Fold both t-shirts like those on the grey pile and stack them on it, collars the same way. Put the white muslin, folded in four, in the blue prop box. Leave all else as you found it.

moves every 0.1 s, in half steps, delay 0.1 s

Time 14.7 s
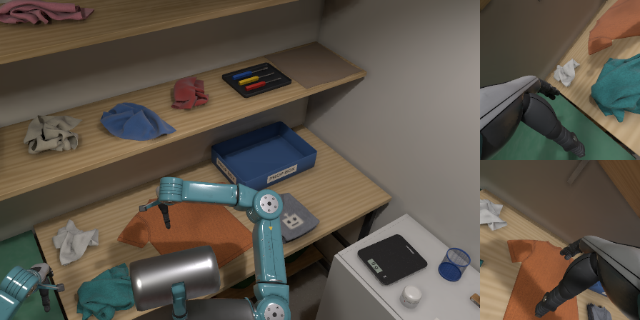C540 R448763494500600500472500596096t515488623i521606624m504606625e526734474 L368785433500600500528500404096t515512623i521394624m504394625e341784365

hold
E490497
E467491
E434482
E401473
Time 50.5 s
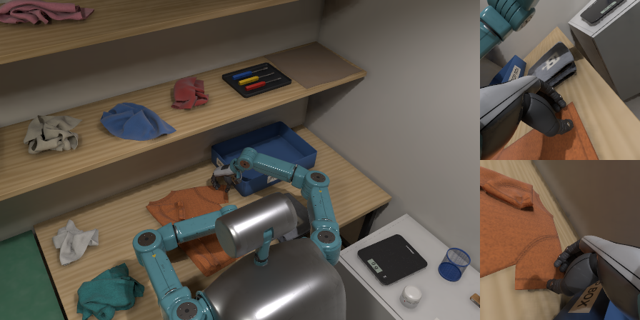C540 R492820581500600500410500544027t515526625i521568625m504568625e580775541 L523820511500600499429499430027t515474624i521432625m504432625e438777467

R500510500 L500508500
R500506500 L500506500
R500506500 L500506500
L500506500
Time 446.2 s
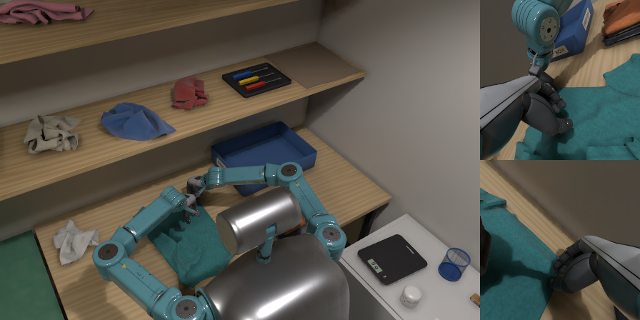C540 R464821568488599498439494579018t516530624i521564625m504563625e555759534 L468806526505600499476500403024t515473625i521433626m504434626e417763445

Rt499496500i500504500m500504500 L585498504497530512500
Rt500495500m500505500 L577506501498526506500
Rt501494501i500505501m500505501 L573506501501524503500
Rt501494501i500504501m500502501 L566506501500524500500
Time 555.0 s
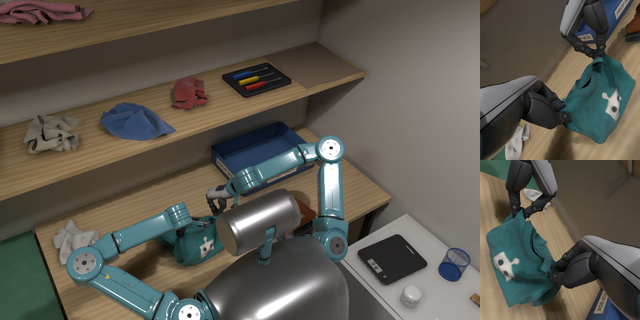C540 R489785516500600501411499546000t515538625i522549625m506549626e580720525 L460784492499600500524501403000t516462625i521448626m506452625e407743424

R475524532497500498500 L474524531498500496500
R476526530497500498500e472512506 L476526530497500498500
R476526530497500498500 L476526530497500498500
R475526529497500498500 L475528529497500498500
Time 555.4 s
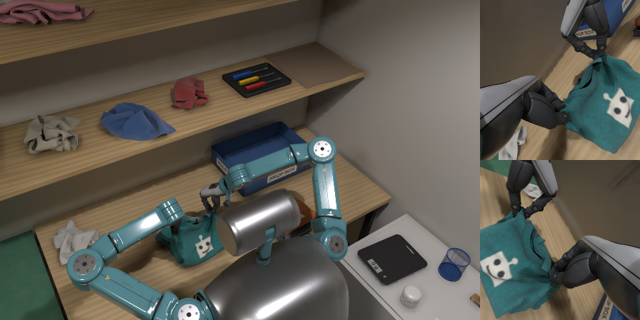C540 R483790522502600498411503546000t515538625i522549625m506549626e575724527 L454790498501600497524497403000t516462625i521448626m506452625e406747424

R477530528498500496500 L476530527498500496500
R479530527498500496500 L479528527498500496500
R480528525497500498500 L480528525498500496500
R480528525497500498500 L480528525497500498500
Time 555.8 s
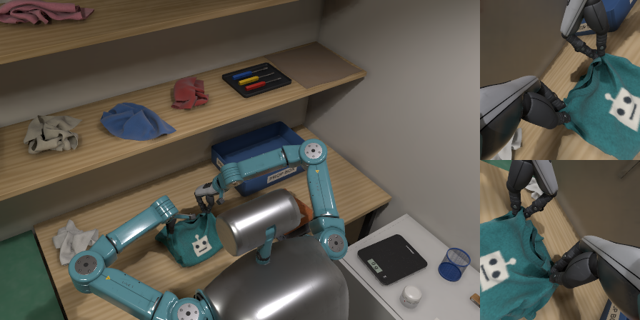C540 R478796528505600495411506545000t515538625i522549625m506549626e569728529 L449796504504600495524494403000t516462625i521448626m506452625e406751426

R480530525 L480530525
R481530523498500499500 L481530523498500499500
R483528520 L483530520
R483528520498500499500 L483528520
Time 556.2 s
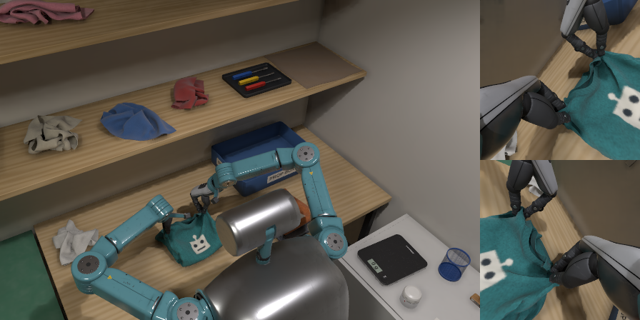C540 R474802533506600493411509545000t515538625i522549625m506549626e564733531 L445802509505600492524491403000t516462625i521448626m506452625e406755428

R484528518 L486526519499498497500
R487526518 L486526519
R488526516498500499500e481512500 L488526516e503506507
R488524516 L487526513500500500500
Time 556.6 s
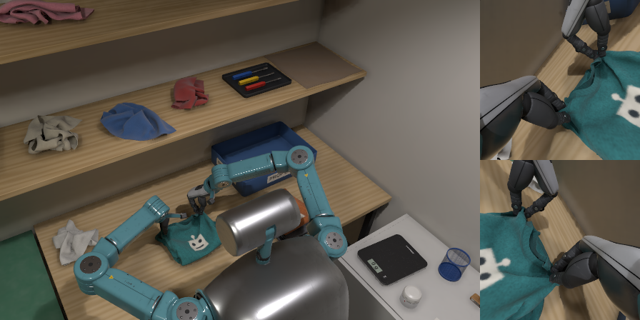C540 R471808537507599492411510545000t515538625i522549625m506549626e561738532 L442808513507599492524490403000t516462625i521448626m506452625e407758430

R489522514 L489522514
R490520512 L490522512498500499500
R493512507
L497504501
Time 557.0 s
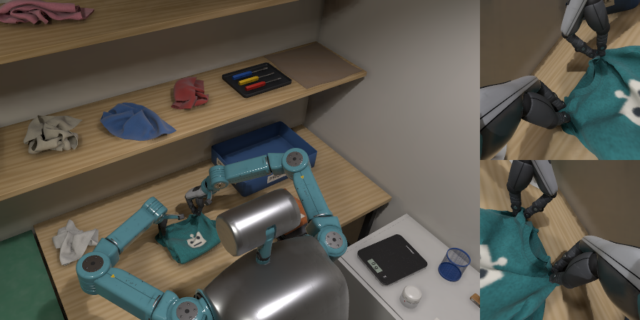C540 R469813540507599491411510545000t515538625i522549625m506549626e557741532 L440813516507599491524489404000t516462625i521448626m506452625e407760431

hold
hold
hold
hold
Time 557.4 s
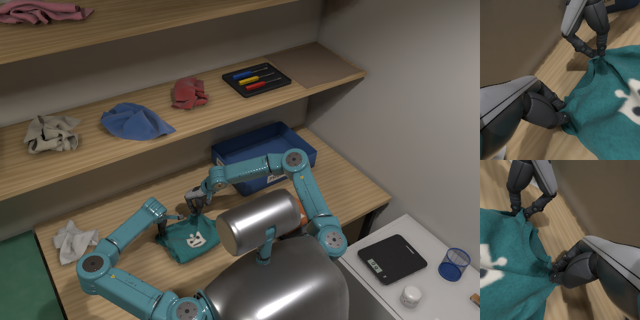C540 R469813540507599491411510545000t515538625i522549625m506549626e557741532 L439813516507599491524490404000t516462625i521448626m506452625e408760431

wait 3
R502506501498502499500 L500506500
R502510501 L500510500500502500500
R501512503 L499514502
R499510502 L499512502
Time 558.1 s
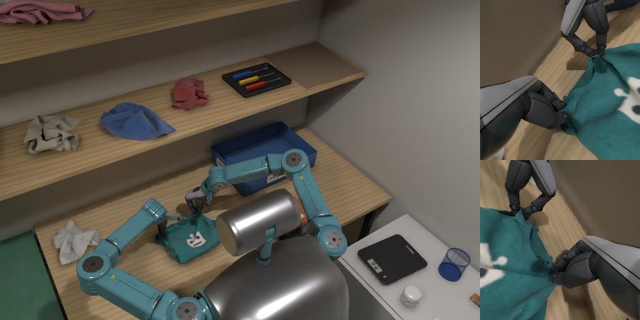C540 R469814540507599491412511546000t515538625i522549625m506549626e557742532 L439814516507599491523490403000t516462625i521448626m506452625e407761431

hold
R500502500 L500502500
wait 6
R499500502t504533484i497480490m499491494
R498500503499500497500t501513493i499501499m499505498
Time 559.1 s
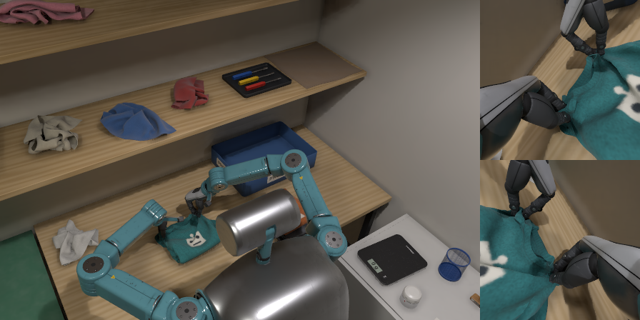C540 R469815540507599491412511546000t515538625i522549625m506549626e556743532 L439816516507599491523490403000t516462625i521448626m506452625e408762431

R498500503t500489499i500519500m498522501
R498500503500500500500t500479500i500523500m499524501
R498500503t500476501i499520499m499518500
R497500505t500487500i500512499m500509499
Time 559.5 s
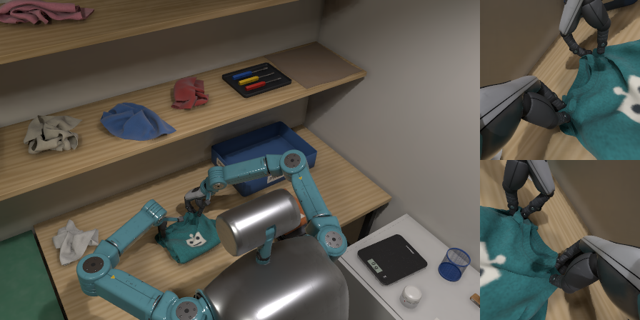C540 R468815541508599490412512546021t515530624i521564626m504567626e556743532 L439816516507599491523490403000t516462625i521448626m506452625e407762431

R497500505t500496500i500505500
R497500505
R497500505
R497500505
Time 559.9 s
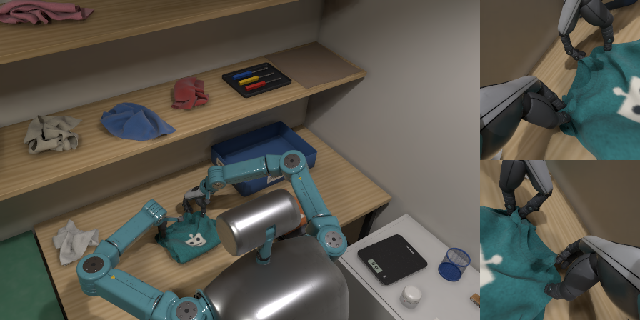C540 R468815542508599490412512546044t515517624i521576625m504576625e555744532 L439816516507599491523490403000t516462625i521448626m506452625e407762431

hold
R498500503
R498500503
R498500503
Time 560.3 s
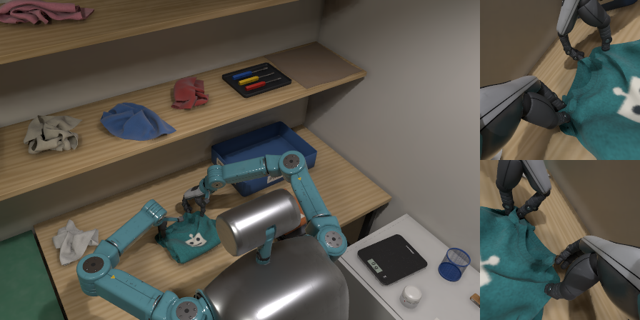C540 R467815543508599490412512546044t515517624i521576625m504576625e555744532 L439816516507599491523490403000t516462625i521448626m506452625e408762431

hold
hold
hold
R500486507500502500500
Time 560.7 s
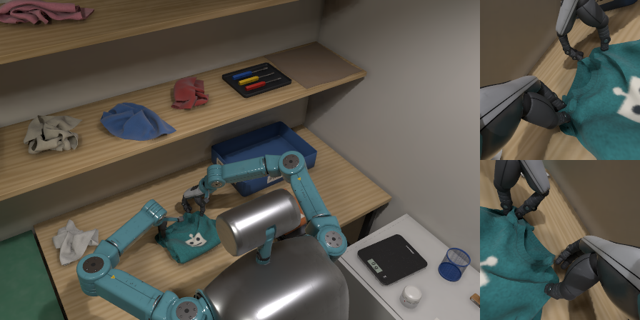C540 R467815543508599490412512546044t515517624i521576625m504576625e555744532 L439816516507599491523490403000t516462625i521448626m506452625e408762431

R498470515502504501500
R498462515503506502500
R501464513503508502500
R510470506501510506500
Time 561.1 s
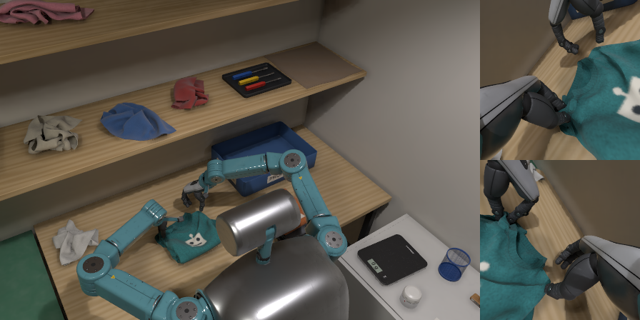C540 R467809546507599492413510549044t515517624i521576625m504576625e555742532 L439816516507599491523490403000t516462625i521448626m506452625e408762431

R519472503498514511500e531472500 L500502500
R535474501499516513500e550472503
R546476498498518515500e566476504
R559480497497518517500e575482505
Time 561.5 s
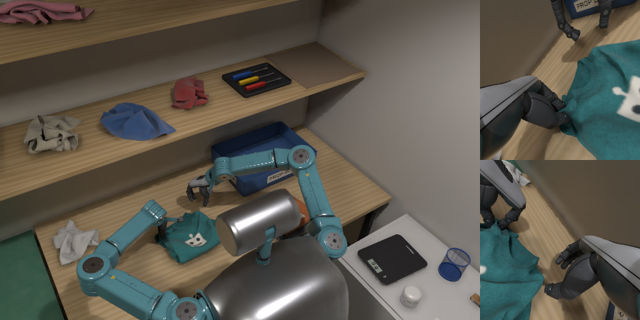C540 R472803546498600491418503558044t515517624i521576625m504576625e562737532 L439816516507599491523490403000t516462625i521448626m506452625e407762431

R564482495495516516500e582486502
R565488494495516516500
R561496493493516515500
R556500497491512514500
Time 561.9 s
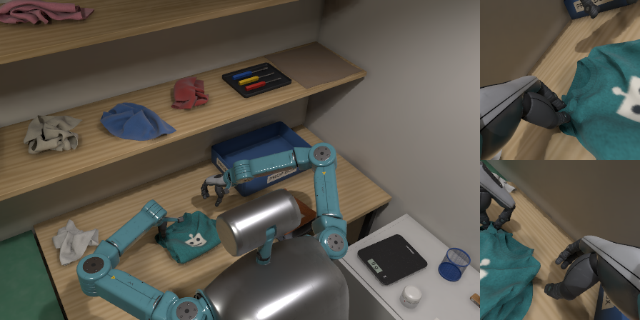C540 R485800545484598489426496568044t515517624i521576625m504576625e579734532 L439816516507599491523490403000t516462625i521448626m506452625e407762431

R553504495489508514500
R551510494487506513500
R548512495488506511500
R545514495490506512500
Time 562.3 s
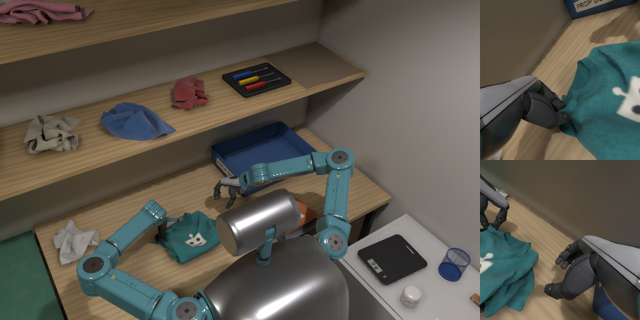C540 R496801544473595483432494573044t515517624i521576625m504576625e595739532 L439816516507599491523490403000t516462625i521448626m506452625e407762431

R541516495490506512500
R538516496491506511500
R533516497493504507500
R519510496495502504500
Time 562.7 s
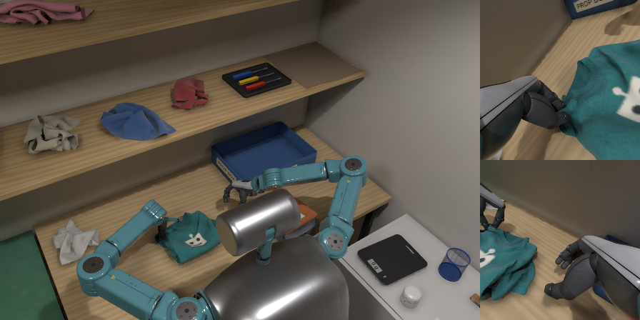C540 R504804543464591478436493576044t515517624i521576625m504576625e607746529 L439816516507599491523490403000t516462625i521448626m506452625e407762431

R506504499
hold
hold
hold
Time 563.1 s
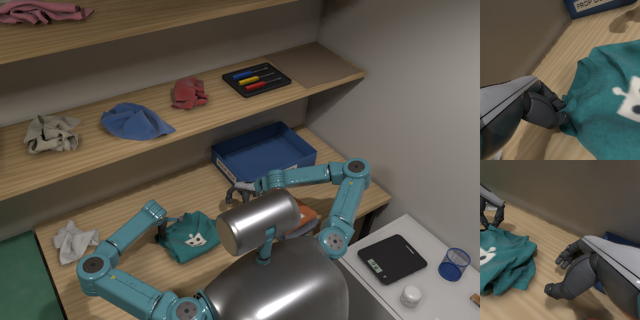C540 R505805543463590477436494576044t515517624i521576625m504576625e610748528 L439816516507599491523490403000t516462625i521448626m506452625e407762431

L500504500
L500510500
L500510500
L500508500
L500502500
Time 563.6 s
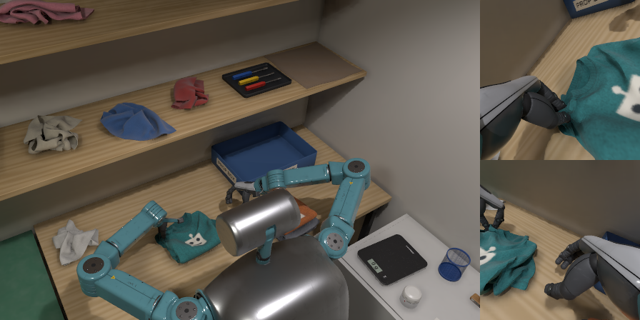C540 R505805543463590477436494577044t515517624i521576625m504576625e610747528 L439817516507599491523490403000t516462625i521448626m506452625e407763431

hold
L500500500
hold
L500502500
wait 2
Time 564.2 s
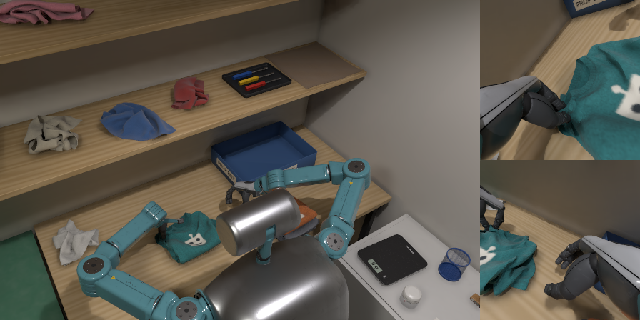C540 R505805543463590477436494576044t515517624i521576625m504576625e610747528 L439818516507599491523490403000t516462625i521448626m506452625e408763431

R499510494499498502500e496498502
R495518490498494503500
R490524486499492506500
R488530485497490508500
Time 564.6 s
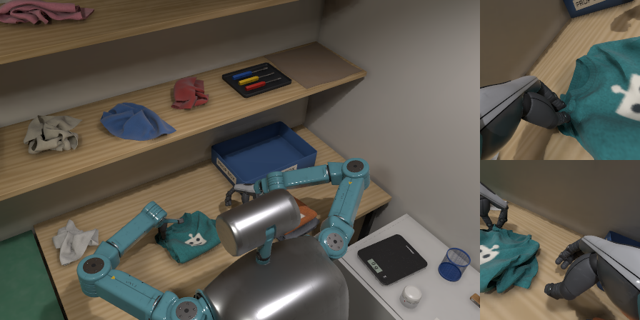C540 R505807541462589475434493575044t515517624i521576625m504576625e609747529 L439818516507599491523490403000t516462625i521448626m506452625e407763431

R489532484496490510500
R489532484497490508500
R489530484497492508500
R488530485497492508500
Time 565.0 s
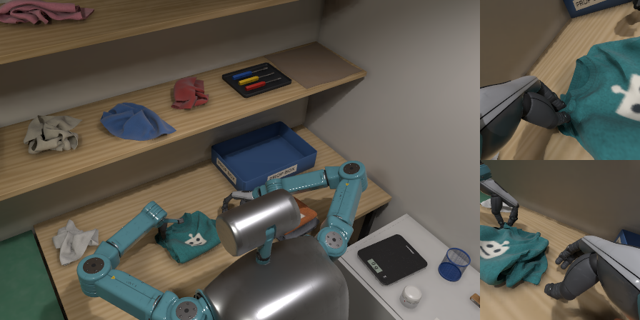C540 R502814537459586470429491570044t515517624i521576625m504576625e608752530 L439818516507599491523490403000t516462625i521448626m506452625e407763431

R491528487497492508500
R493522489497492505500
R495512492498496503500
hold
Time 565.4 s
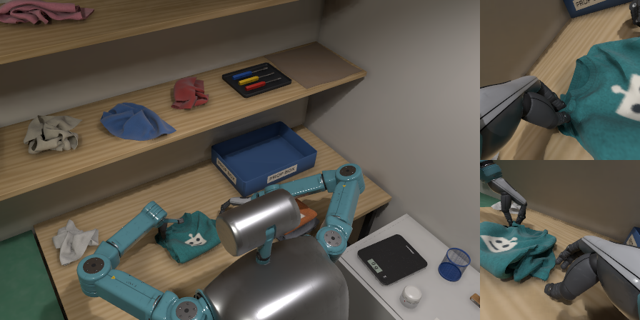C540 R500819534457584466426489566044t515517624i521576625m504576625e607756531 L439818516507599491523490403000t516462625i521448626m506452625e407763431

hold
hold
R498500499
R495502497499500502500
R492502495
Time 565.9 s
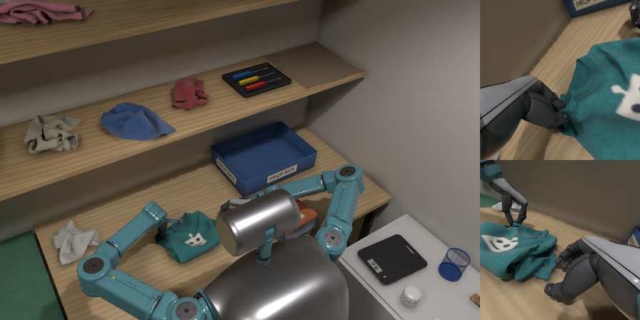C540 R500819534457584466426488566044t515517624i521576625m504576625e607757531 L439818516507599491523490403000t516462625i521448626m506452625e407763431

R489502495499500502500
R490502494499500502500
R490500494
R492500495498500503500
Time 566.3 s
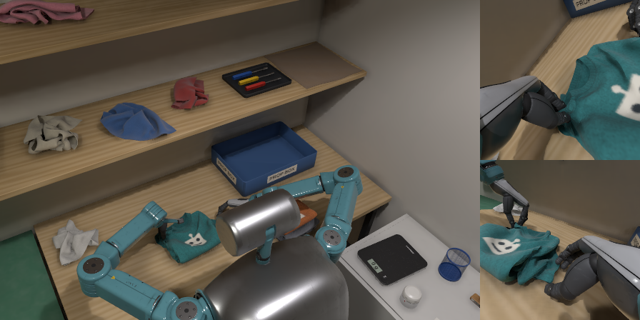C540 R497820533456583465426488566044t515517624i521576625m504576625e605759532 L439818516507599491523490403000t516462625i521448626m506452625e407763431

R492500495
R492502495
R490502494497500501500
R490500494496500502500
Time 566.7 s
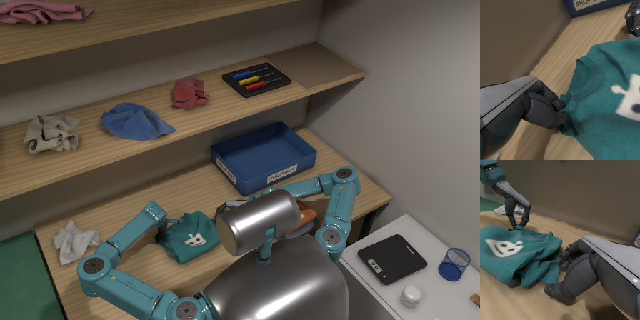C540 R495820532454582464426488566044t515517624i521576625m504576625e604761532 L439818516507599491523490403000t516462625i521448626m506452625e407763431

R490500494
R490500494499500502500
R490500494498500503500
R492500495
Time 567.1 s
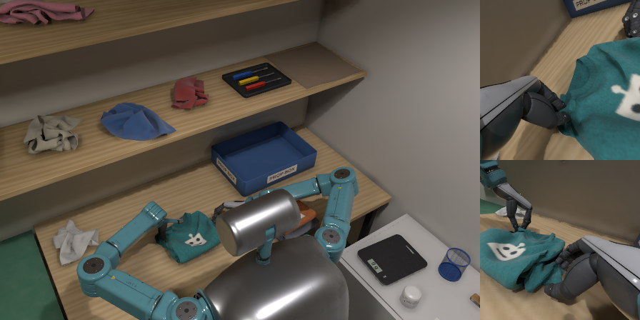C540 R493820530453580463426488567044t515517624i521576625m504576625e603762533 L439818516507599491523490403000t516462625i521448626m506452625e407763431

R492500495498500503500
R492498495498502503500
R492500495498502503500
R490498494498500503500
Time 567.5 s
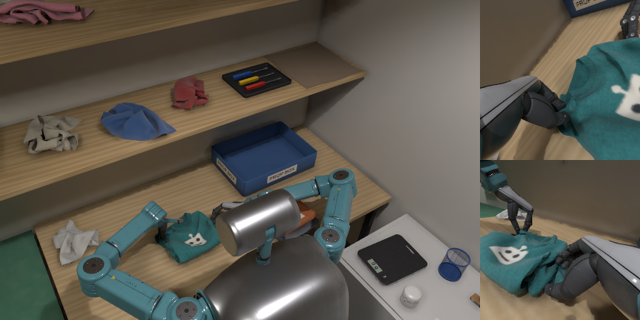C540 R491820529451578462427487567044t515517624i521576625m504576625e602764533 L439818516507599491523490403000t516462625i521448626m506452625e407763431

R490498494496500502500
R493498493496500502500
R493498493498500503500
R490496494497500505500
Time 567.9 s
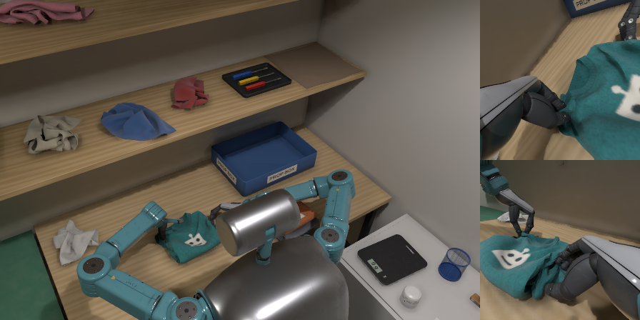C540 R489819528449577460427487568044t515517624i521576625m504576625e601766533 L439818516507599491523490403000t516462625i521448626m506452625e407763431

R490498494
R492498495498500503500
hold
hold
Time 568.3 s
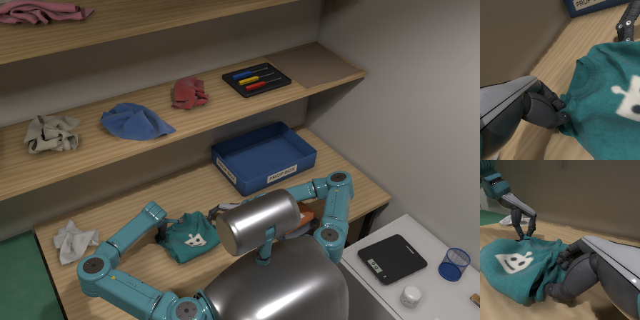C540 R487818526447575459428487568044t515517624i521576625m504576625e600767533 L439818516507599491523490403000t516462625i521448626m506452625e407763431

hold
R498500499
R495500497499500502500
R492500495498500503500
R492500495498500503500
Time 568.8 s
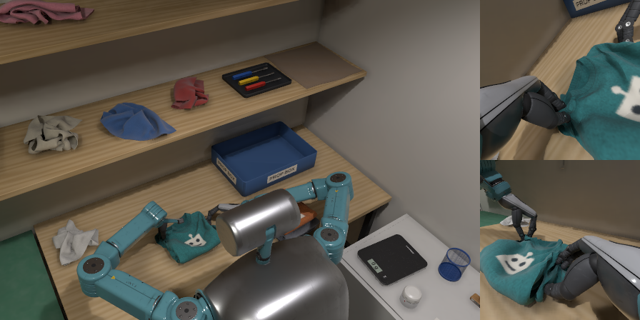C540 R487818526447574459428486568044t515517624i521576625m504576625e600768534 L439818516507599491523490403000t516462625i521448626m506452625e407763431

R492500495498500503500
R492500495498500503500
R491502492496500502500
R491502492496500502500
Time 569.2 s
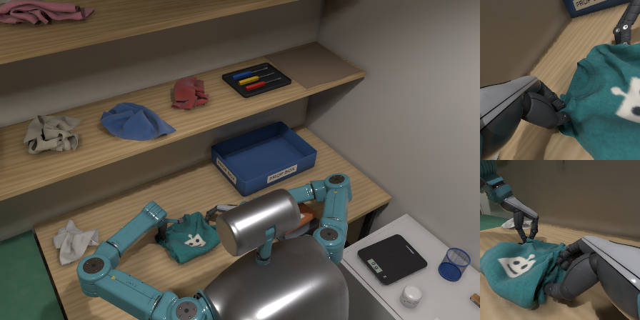C540 R485818524445572457428486568044t515517624i521576625m504576625e599770534 L439818516507599491523490403000t516462625i521448626m506452625e407763431

R490500494498500503500
R490500494498500503500
R492500495498500503500
R492500495498500503500
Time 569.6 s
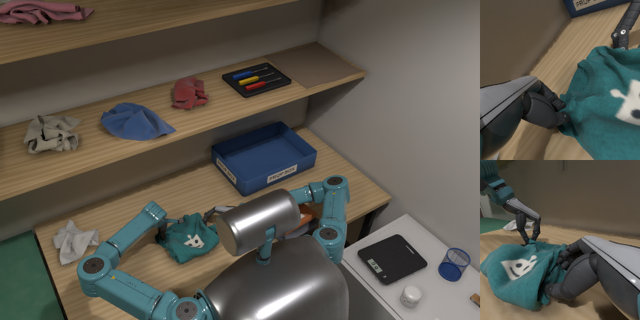C540 R483818523444570456428486568044t515517624i521576625m504576625e598773534 L439818516507599491523490403000t516462625i521448626m506452625e407763431

R492500495498500503500
R491500492498502503500
R491500492498502503500
R491500492496500502500
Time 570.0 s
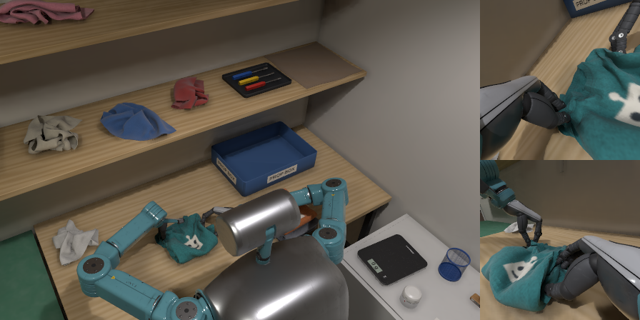C540 R481818521442568455429485569044t515517624i521576625m504576625e597775533 L439818516507599491523490403000t516462625i521448626m506452625e407763431

R490500494496500502500
R493500496498500503500
hold
hold
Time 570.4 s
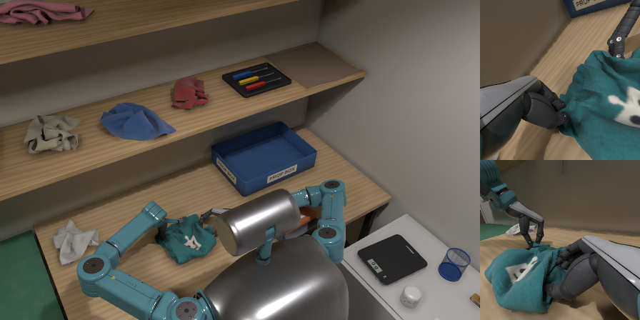C540 R479818520440566454430485569044t515517624i521576625m504576625e596777533 L439818516507599491523490403000t516462625i521448626m506452625e407763431

hold
R517496511502500497500t500498500i500502500m500502500e511472502
R536492522507500493500t500496500i500504500m500504500
R540488530509498489500
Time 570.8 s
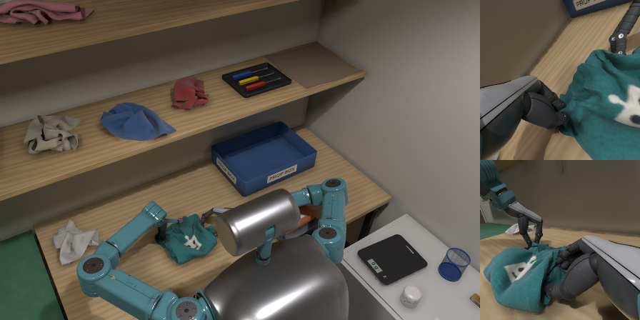C540 R482818522441567455429485569046t515517624i521577625m504577625e597776533 L439818516507599491523490403000t516462625i521448626m506452625e407763431

R535484527509498486500t500498500
R525472525513498482500
R515464521517498480500
R507458519518498478500
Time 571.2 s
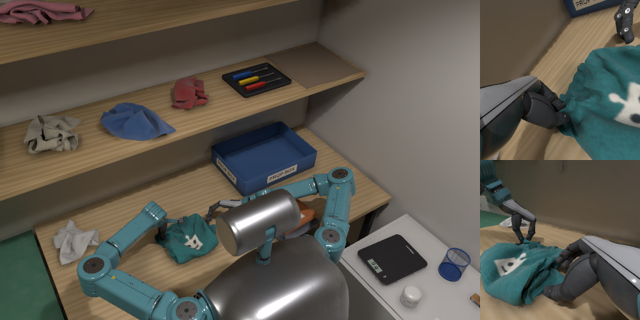C540 R489813528449577460427487567051t515514624i521580625m504580625e601763534 L439818516507599491523490403000t516462625i521448626m506452625e408763431

R503458518515498476500
R494462520513498472500
R489468521509498470500
R484474521505496470500e447450498
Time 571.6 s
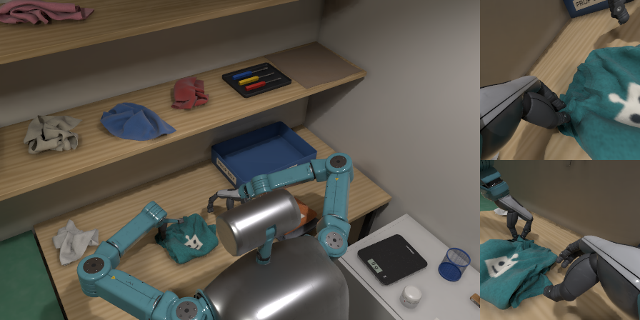C540 R489806532465588469424493565051t515514624i521580625m504580625e596746533 L439818516507599491523490403000t516462625i521448626m506452625e408763431

R480476521505496470500e446466499
R476476520505496470500e440468498
R472478518504496472500e434472496
R469482516503496473500e430476494
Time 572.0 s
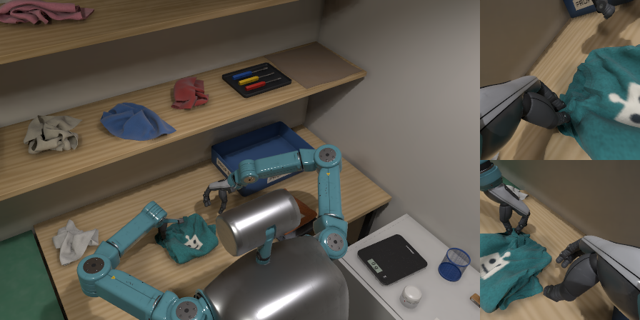C540 R486801537486595471423508563051t515514624i521580625m504580625e584737533 L439818516507599491523490403000t516462625i521448626m506452625e407763431

R468486518504496474500e430486494
R464490515504496474500e425490491
R464494513503496476500
R465496511504496479500
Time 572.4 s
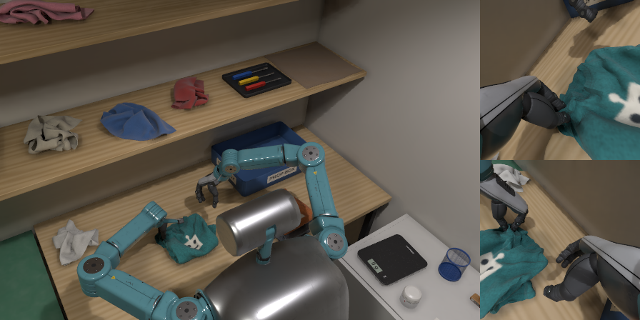C540 R479798540506596473424522561051t515514624i521580625m504580625e569733531 L439818516507599491523490403000t516462625i521448626m506452625e408763431

R468498510503498483500
R480498506
R493500503502500497500
hold
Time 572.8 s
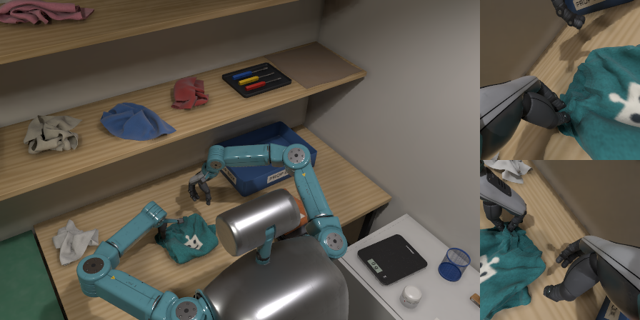C540 R474797542516595474425528560051t515514624i521580625m504580625e557734529 L439818516507599491523490403000t516462625i521448626m506452625e408763431

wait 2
R500500500
hold
R502500501499500502500t500503500i500497500m500498500 Lt504464482
R510502499500502507500t500506500i500495500m500495500 Lt502477490i498513494m499501497
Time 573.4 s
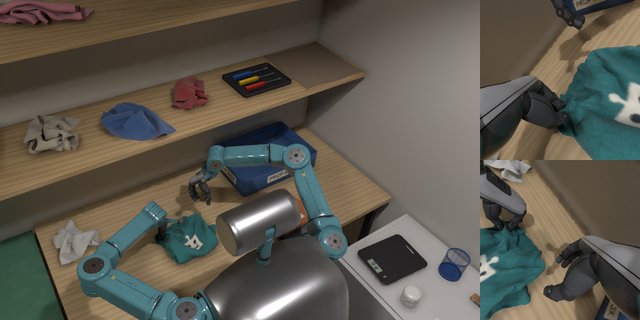C540 R474797542516595475425528560051t515514624i521580625m504580625e556734529 L439818516507599491523490403000t516462625i521448626m506452625e407763431

R518504497501504513500i500495500 Lt500503498i500489501m499488499
R524504496501506517500t500501500i500499500m500500501 Lt500522500i500478500m498468502
R527504495502508520500t501507499i500495500m500498500 Lt500527500i501474499m499472501
R529506495502510520500t500501500i500498500 Lm499481499
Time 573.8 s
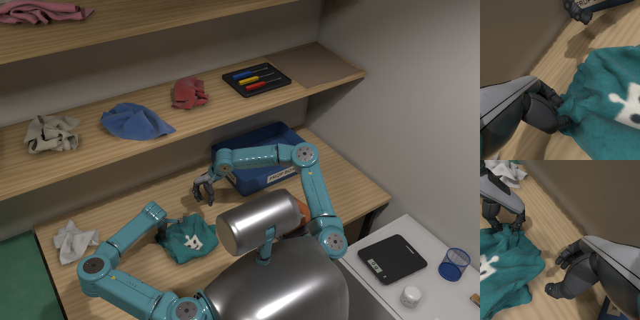C540 R478798542505597475425520563042t515519624i521575625m504576626e564733531 L439818516507599491523490403026t515473624i521433627m504430626e407763431

R531510491499512521500t500505499i500496499m500497499 Lt500508500i500491499m500495499
R532512490499512521500t500498500i500501500m500499500e557494500 Li500498500
R534514488499512521500 L500498500498500499500
R530514486497506524500 L499490502497502498500
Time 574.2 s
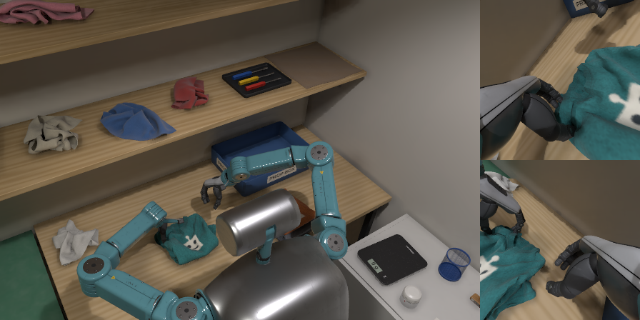C540 R484800540488596476428509569036t515522624i521572625m504574625e576732531 L439818516507599491523489403051t515486624i521420626m504420625e407763431

R527516484496498526500 L498478503494502499500
R525516483496492526500 L499462506492502497500
R522514483496490526500 L500452507492504497500
R518514486497492524500 L501454510492504497500
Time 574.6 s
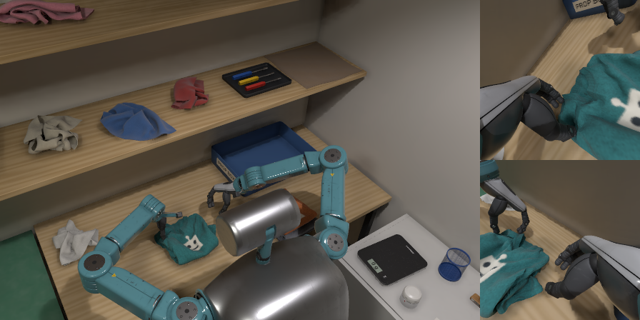C540 R489803536471592473427497568038t515520624i521573625m504574625e589737532 L439812516509599486522485404051t515486625i521420626m504420625e408761433

R513516487496494521500 L504464512489504498500
R507516488494496517500 L515474521490504501500
R504516490493500512500 L528482534490504505500
R503518492492502509500 L542486543489506507500
